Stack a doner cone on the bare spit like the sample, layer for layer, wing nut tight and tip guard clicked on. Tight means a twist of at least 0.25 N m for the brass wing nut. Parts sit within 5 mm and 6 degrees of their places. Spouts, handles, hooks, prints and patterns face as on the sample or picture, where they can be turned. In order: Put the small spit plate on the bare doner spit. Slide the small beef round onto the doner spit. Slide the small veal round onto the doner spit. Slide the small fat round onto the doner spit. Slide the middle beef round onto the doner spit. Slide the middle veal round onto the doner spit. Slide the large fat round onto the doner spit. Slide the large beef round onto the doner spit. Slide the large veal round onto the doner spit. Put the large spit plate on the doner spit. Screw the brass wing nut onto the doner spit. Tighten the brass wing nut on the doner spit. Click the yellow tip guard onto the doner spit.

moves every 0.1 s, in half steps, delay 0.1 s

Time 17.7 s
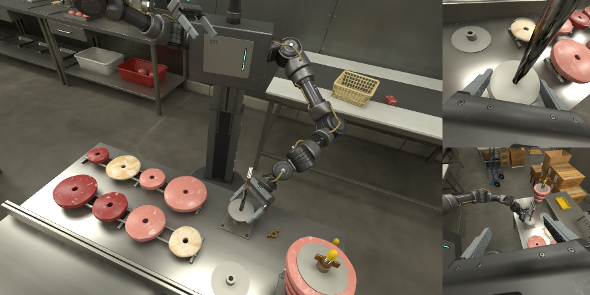C541 R496564456566557451453480414110e395550493 L534693380434564460448500585095e626641450

L500506500
hold
hold
hold
hold
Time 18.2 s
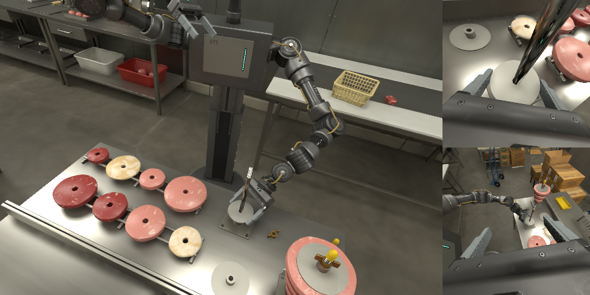C541 R496564456566557451453480414110e395550493 L534694380434564460448500585095e625642451

hold
hold
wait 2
L504496502
L510492507
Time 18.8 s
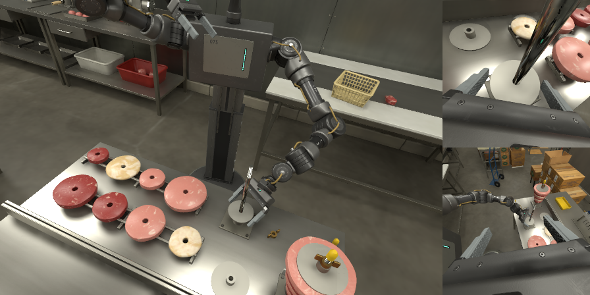C541 R496564456566557451453480414110e395550493 L534694380434564460448500585110e625642451

L519482513
R498502500 L529472520
R488512497504504502500 L533468522
R474526491508508506500 L533470522
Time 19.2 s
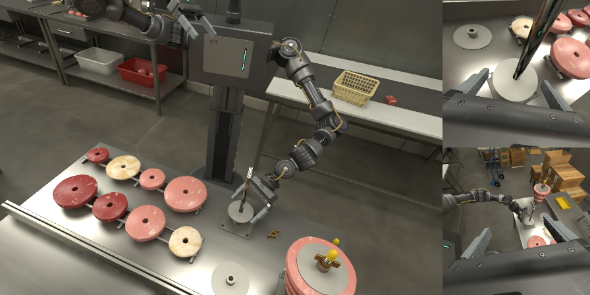C541 R496564456566557451453480414110e394550493 L538691382434564460448500585110e630640452

R451548479513514511500 L525478517
R431568470517522515500e477504525 L517486515
R418578466519528515500e472496539 L513490515
R412578465519530515500e474496537 L513490515
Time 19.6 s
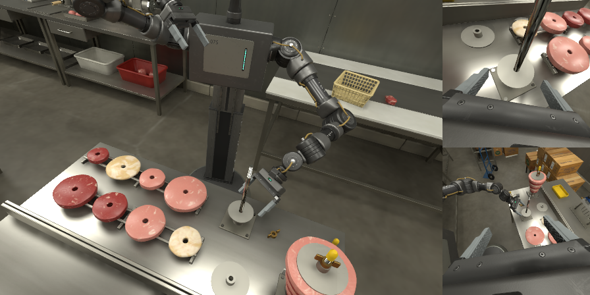C541 R487573452557566450446484417110e391552495 L544686386434564460448500585110e636637455

R411578469515532513500e476502531 L515490515
R411580469513536513500e480500529 L513490515
R413578469511538511500e484494529 L515490513
R411578471509538511493e485502521 L513490513
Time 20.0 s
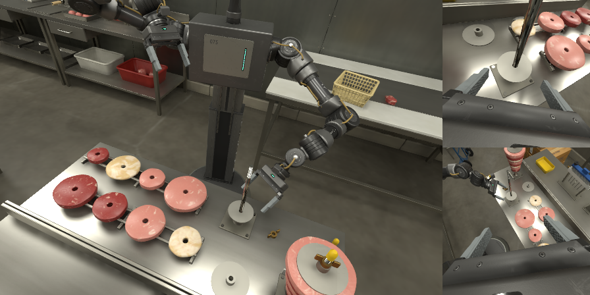C541 R468590445539576448430488430110e386552503 L546684389435564460448500585110e640636457

R411576475506538508500e485506519 L513490513
R409578477504540508500e485516509 L513490513
R409578479500540506500e485516511 L513490513
R411578483500540504500e485518509 L513492515
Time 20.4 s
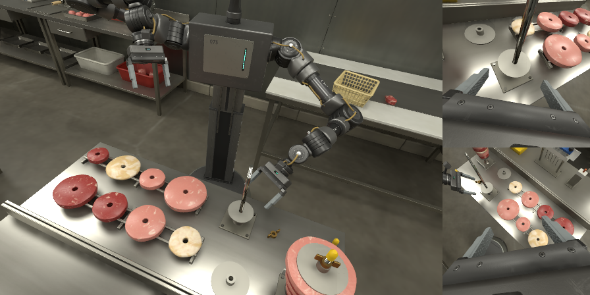C541 R450606440519580444414486451103e383553507 L549682392434564460448500585110e643634459

R413578485498540504500e484528503 L515492515
R415578487494540502500e480548497 L515490513
R414582491492540502500e476560497 L513492513
R416582496492538500500e478560501 L513492513
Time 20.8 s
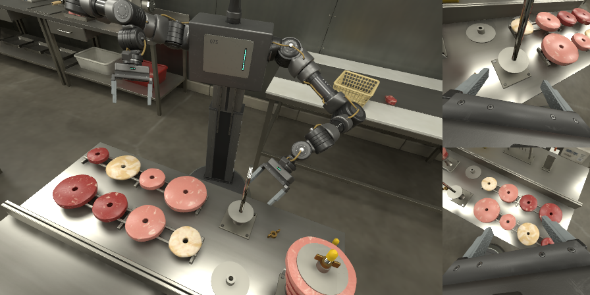C541 R432622437501580440404484477103e379560508 L553680395434564460448500585110e647633461

R416584500490538499500e476560507 L511492515
R418584504488538497500e475562513 L513490515
R421586508488536497500e475566517 L515490513
R423586510486534495500e477566521 L513490513
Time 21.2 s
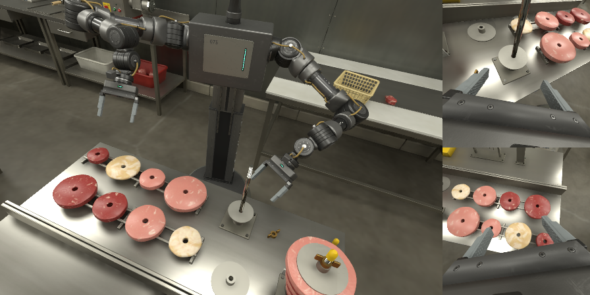C541 R415639437484576436401484505103e374573509 L555679397435564460448500585110e650631463

R425590514486534495500 L513490511
R427590518486532495500 L511492513
R433588523486528495500 L511492513
R437588527488528495500 L513492511
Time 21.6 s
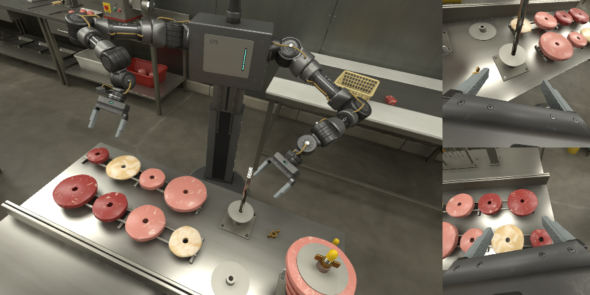C541 R399658440471570435405489530103e369587515 L558677400434564460448500585110e653629466

R442582529488526493500 L511492511
R450576527488522493500 L509494511
R456566528490518495500 L510494509
R463558524492514498500e492528540 L508494508
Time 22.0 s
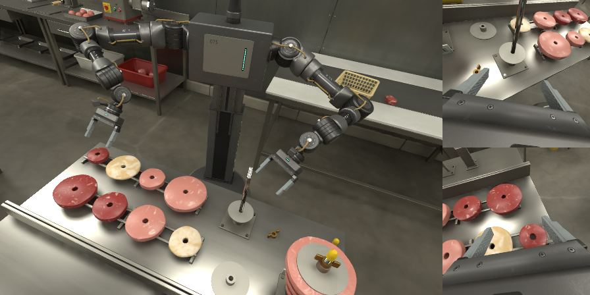C541 R387675445462567436412495548103e365599527 L560675402434564460448500585110e655627468

R471548521494512498500 L506496506
R479538515496508498500 L506498504
R489524509496504498500
R496512506498502498500
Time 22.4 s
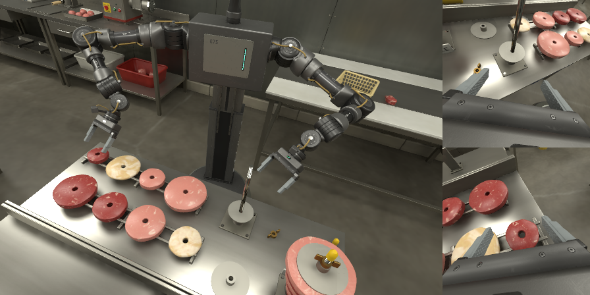C541 R381686450457565437417499556103e365604533 L562674403434564460448500585110e657626469

hold
R500500500
hold
R500500500
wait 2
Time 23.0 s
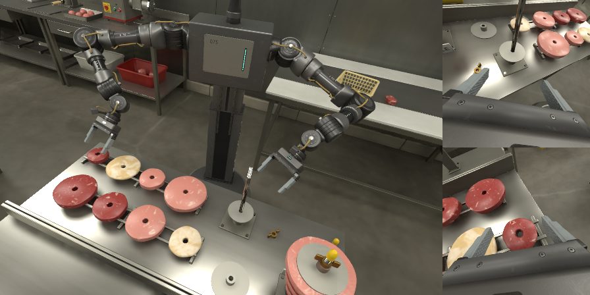C541 R380687451457565437418500557103e365605534 L562674403434564460448500585110e657626469

R500506500
R500516498
R500534498
R500548498
R500550498
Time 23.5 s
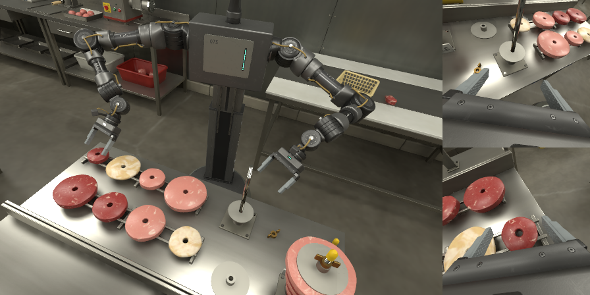C541 R380691451457565437418500557103e365607532 L562674403434564460448500585110e657626469

R500542500500500500497
R502526500
R500514502 L502500502
R500504500498500500497
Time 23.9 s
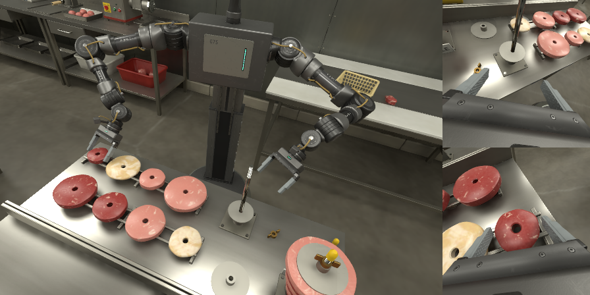C541 R380699450457565437418500557100e367612529 L562674403434564460448500585110e657626469

hold
R500500500500500500497
hold
R500500498500500500497
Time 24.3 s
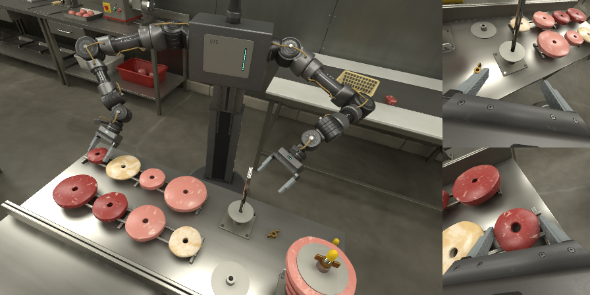C541 R380700451457564437418500557094e367612529 L562674403434564460448500585110e657626469

hold
R502498500500500500497
hold
R500498500500500500497
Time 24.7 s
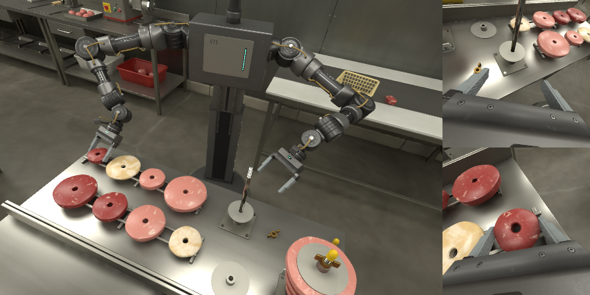C541 R380700450457564437418500557088e367612529 L562674403434564460448500585110e657626469

hold
hold
R500496500500500500497
R500488500
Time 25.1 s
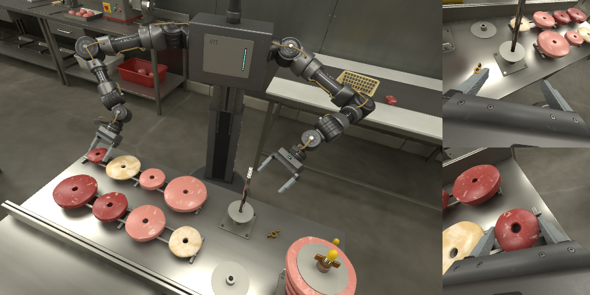C541 R380700450457565437418500557086e367612529 L562674403434564460448500585110e657626469

R500474500
R504462500
R518452497500496500500
R539450488500490500500e498478496
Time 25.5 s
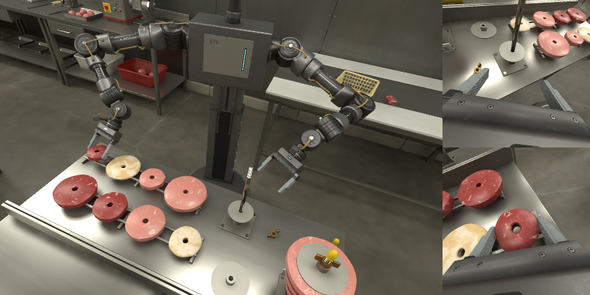C541 R380695450457565437417500556085e366610531 L562674403434564460448500585110e657626469

R567450476500484500500e503484476
R590450467500478500500e508486458
R604450461500474500500e513486443
R606450462500474500500e520480427
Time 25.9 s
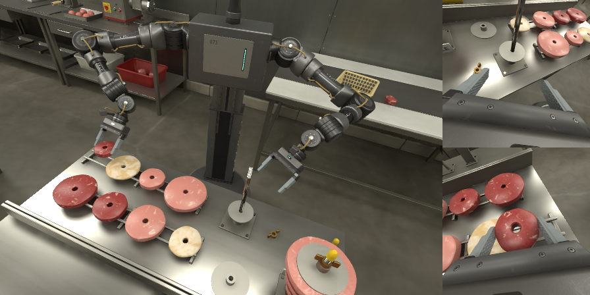C541 R395684445465565432411500545085e366606527 L562674403434564460448500585110e657626469

R608450462500474500500e527478413
R606450464500474500500e537468404
R606450464500472500500e545456398 L500500500
R608448462500472500500e553450397
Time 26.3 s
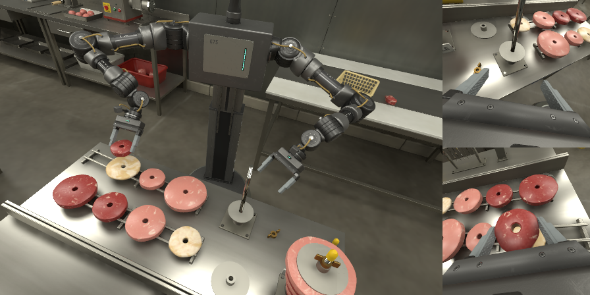C541 R417674437479564426404500528085e371602510 L562674403434564460448500585110e657626469

R606450462500474502500e563452397
R608448462500474500500e567448409
R608452466500474500500e566452419
R606450466500474500500e564454433
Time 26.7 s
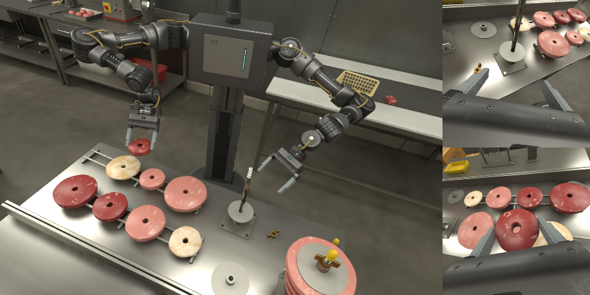C541 R439664428493564424400500509085e383592490 L562674403434564460448500585110e657626469

R606450464500474500500e561460443
R606450464500472500500e557460453
R608448462500472500500
R608450464500472500500
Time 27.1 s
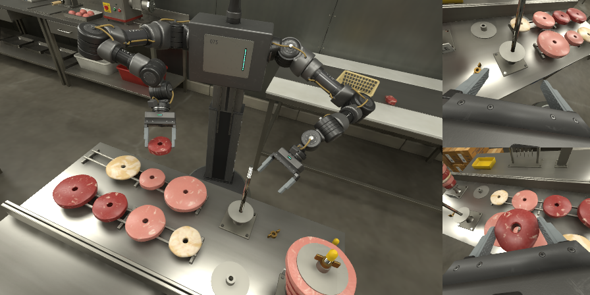C541 R461654421508564424401500490085e396583477 L562674403434564460448500585110e657626469

R608448464500474500500
R606448466500474500500
R606448466500474498500e552478473
R606450466500472498500e553478475
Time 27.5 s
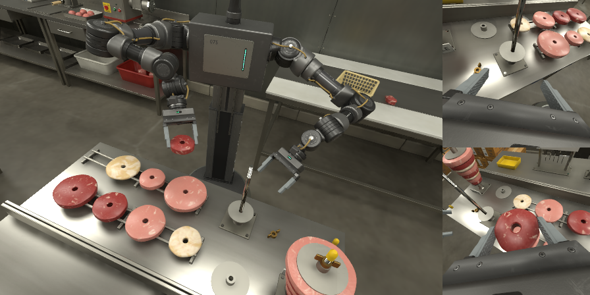C541 R483643413522565427404500471085e407577470 L562674403434564460448500585110e657626469

R606450466498472500500e553478477
R606448466498474500500e557482477
R604450465500474498500e557484479
R600452465500474498500
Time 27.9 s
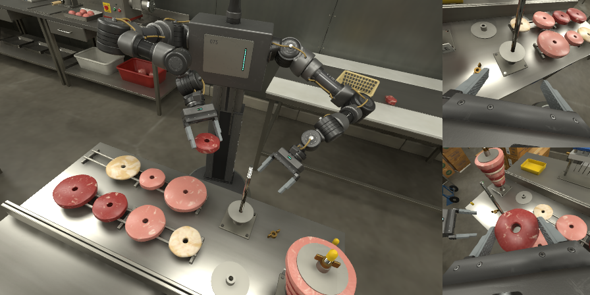C541 R505633405535565432412500453085e419572464 L562674403434564460448500585110e657626469

R588456471498478500500
R571464478498482500500
R543476486500488500500
R520488493
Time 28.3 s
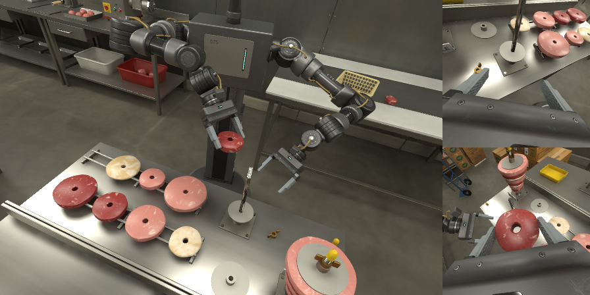C541 R522625399545565439420500441085e431570460 L562674403434564460448500585110e657626469

R506494498498498498500
hold
hold
R500498500500500500500
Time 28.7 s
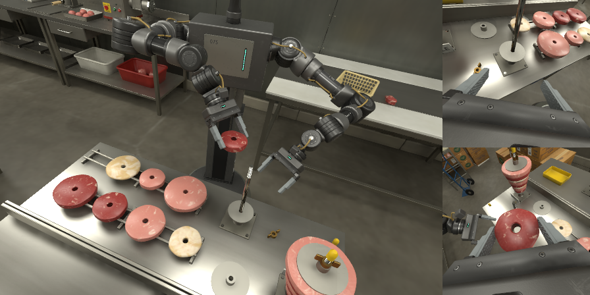C541 R523624398547564439421500439085e433570460 L562674403434564460448500585110e657626469

hold
hold
hold
hold
R504500492
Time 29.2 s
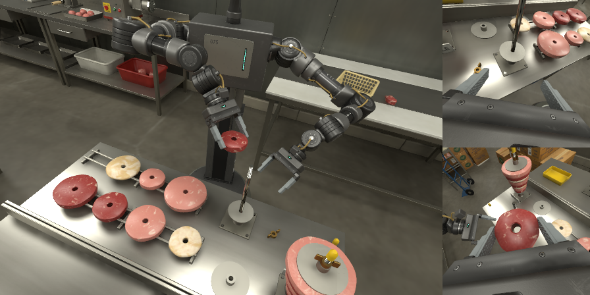C541 R524624398547564439421500439085e433570460 L562674403434564460448500585110e657626469

R515500483
R530500464
R543498446
R549500439
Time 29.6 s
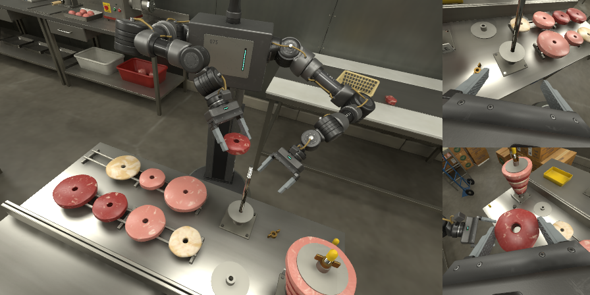C541 R526624394547564439421500439085e437570459 L562674403434564460448500585110e657626469

R547500440
R537498452
R526496465
R513498481
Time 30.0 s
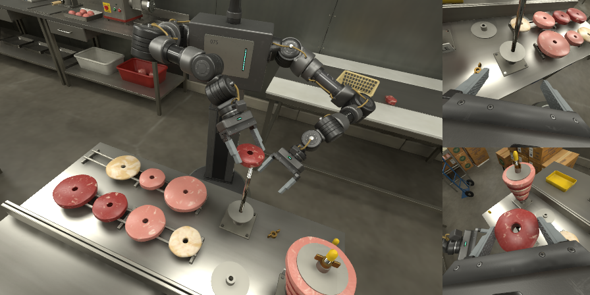C541 R536625382547565440421500439085e450573456 L562674403434564460448500585110e657626469

R504502494
R500518500
R500536500
R500564500
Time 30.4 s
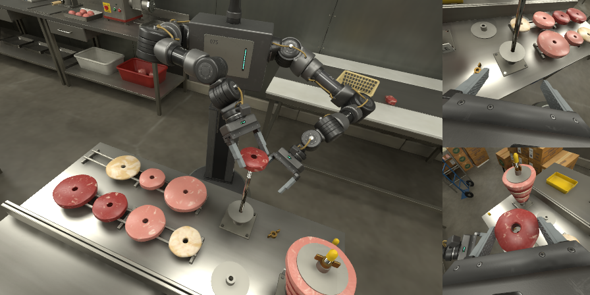C541 R538626380546564439421500439085e453574455 L562674403434564460448500585110e657626469

R500586500
R500602502e500560492
R500606502
R498608502
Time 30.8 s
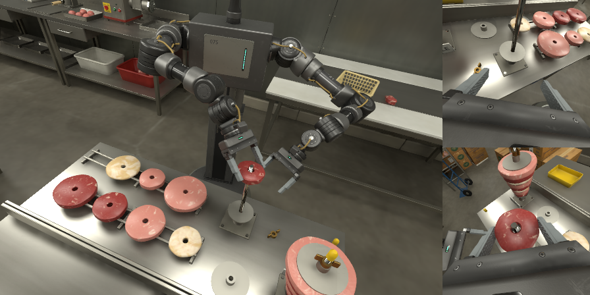C541 R538642379546564439421500439085e453584454 L562674403434564460448500585110e657626469

R498608502
R498608502
R500608502
R500602500
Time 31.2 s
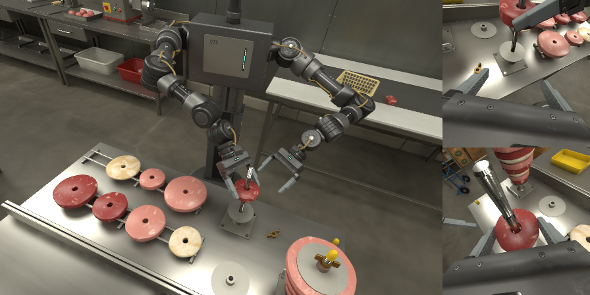C541 R538665380547564439421500439085e455599453 L562674403434564460448500585110e657626469

R500598502
R498580502
R498558502
R498534502
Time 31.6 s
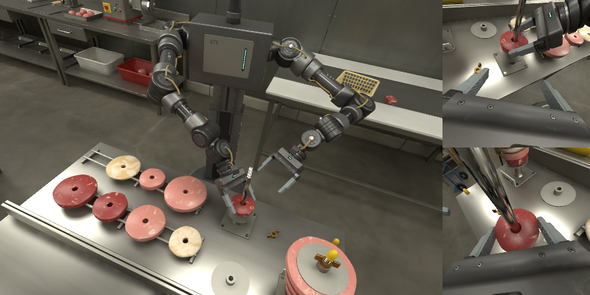C541 R538685380547564439421500439085e458614455 L562674403434564460448500585110e657626469

R500516502500500500517
R500504500
hold
hold
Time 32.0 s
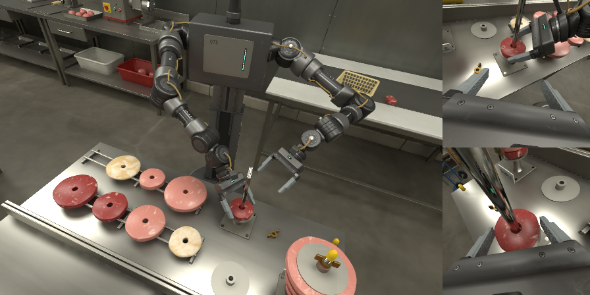C541 R538690380547564439421500439102e460617456 L562674403434564460448500585110e657626469

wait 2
R496496504
R491490510
R483478519
R474468531 L496500502
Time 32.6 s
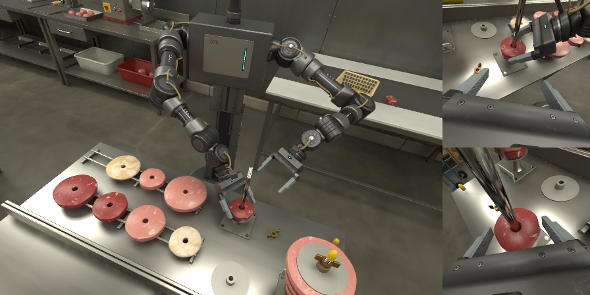C541 R537689380546564439421500439102e458616456 L562674403434564460448500585110e657626469

R458462540504496504500 L482500501502504498500
R443462547509492511479e436436495 L464500502502510496472
R423464550515484517500 L440504503502516494500
R405472555519478523500 L418506506504520492500
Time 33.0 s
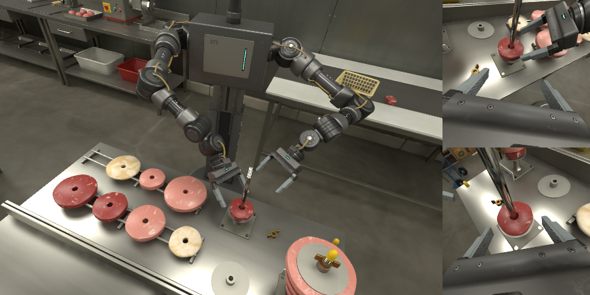C541 R529682388546567442422499437102e446608455 L559674403434565462450500587110e655627466

R393478554519472523500 L402508505505524488500
R389484550519468519500 L398510503505526486500
R398492543515470513500 L406512501503524486500
R416498534512474509500 L422512502503518488500
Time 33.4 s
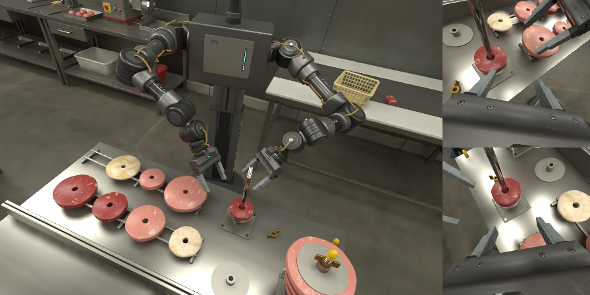C541 R509677399544580459435497424081e430594457 L540676404434570475465500594082e639630453

R447502521508482504500 L450508501502512492500
R473502511504490502500 L474504501500508496500
hold
hold
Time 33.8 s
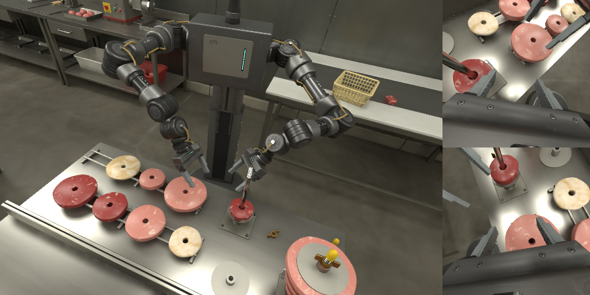C541 R497677404546583470446499416081e421591461 L528678405436575483475501597082e627631445

R500500500
hold
hold
hold
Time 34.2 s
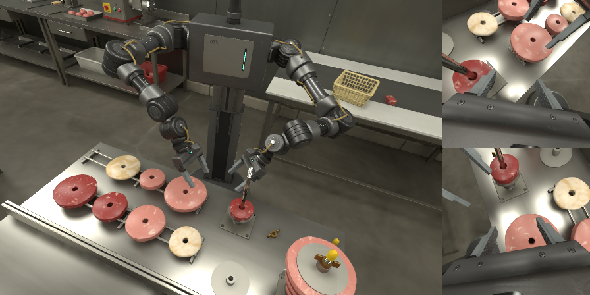C541 R497677404546584470446499416081e421591461 L528678405436575483475501597082e627631445

B500500499
B500500489
B500500472
R496500502 L494498502 B500500454
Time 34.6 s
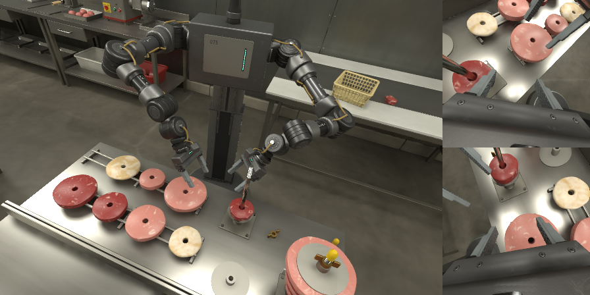C541 R496677405545584469445499416081e420591462 L527678405436575483476501597082e626631444

R492500502 L490498501 B500500445
R492500502 B500500445
B500500454
L504500500 B500500471
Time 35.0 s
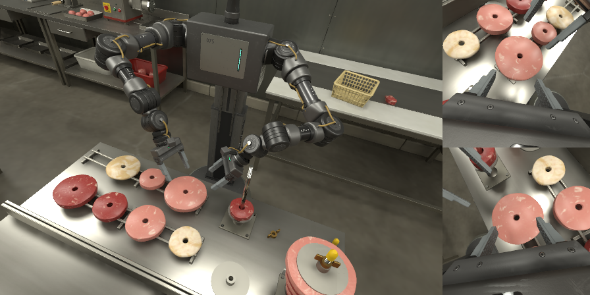C541 R473677411541584463433499425081e408591478 L504678406434575493491501600082e608631430

L508500498
R508500498 L508500498
R506500498
hold
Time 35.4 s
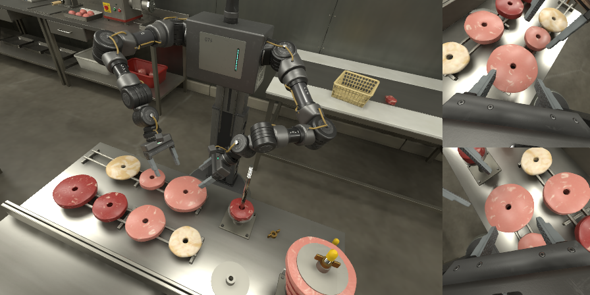C541 R466677414539584461430499429081e404591484 L497678407434575496496501600082e602631426

hold
hold
hold
hold
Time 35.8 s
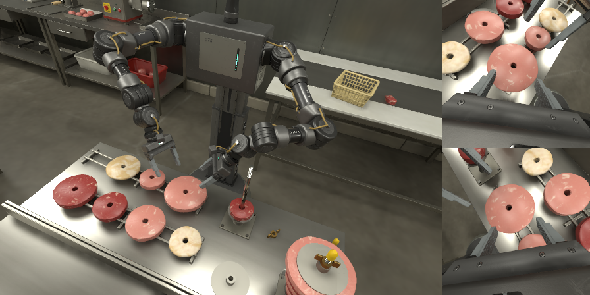C541 R467677413539584461430499429081e404591484 L497678407434575496496501600082e602631426

R494500504500498500500 L492502502500502498500
R481502511502492500500 L478504505500506496500
R455508522502484500500 L449510511500514494500
R432516530502476500500 L423516518499520490500
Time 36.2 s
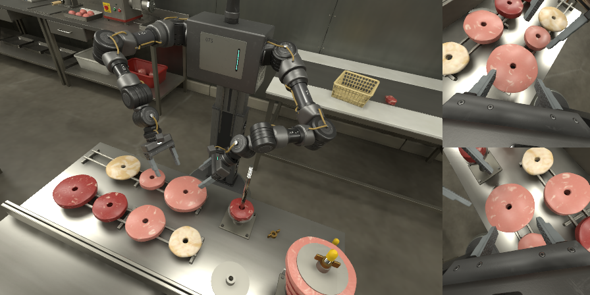C541 R466677414539584462431499427081e403591485 L496678408434576498498501600082e600630425

R418524534502470498500 L405520521499524490500
R416528534500468496500 L399524525499528490500
R418532530500468496500 L399528525501528490500
R427534524498470496500 L405526525500528492500
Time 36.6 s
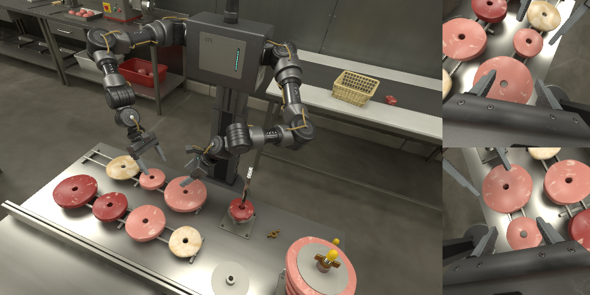C541 R450682421547584471447501415081e395592492 L478683412440580508515501599082e579629422

R439530519498474496500 L419524522500524496500
R451526513498480498500 L437520517498520498500
R472514509498488500500 L461512510498512500500
R488508505498494500500 L482504505
